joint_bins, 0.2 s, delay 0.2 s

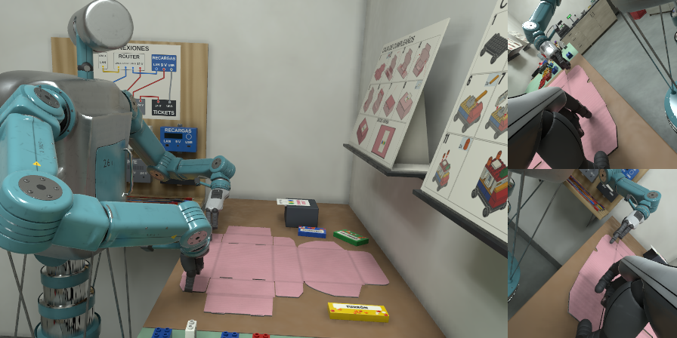R joints 54 59 -73 109 98 -49 -57, 385 -173 15, 0 9 -100, 1 100 9, 28, tips 16 17 107, 16 76 107, 6 44 74. L joints 24 42 -29 109 79 -76 -56, 386 168 14, 0 -9 -100, 0 100 -9, 41, tips 16 -16 109, 15 -99 126, 6 -43 75. Torso joints 290. Base. Camera 532 -1022 450, -2 98 -19, 100 3 4

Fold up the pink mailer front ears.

128 128 128 128 128 128 128 70 128 127 128 128 130 129 128 128 129 128 128 128 128 128 128 128 85 128 128 128 128 135 123 128 128 128 128 128 128 128
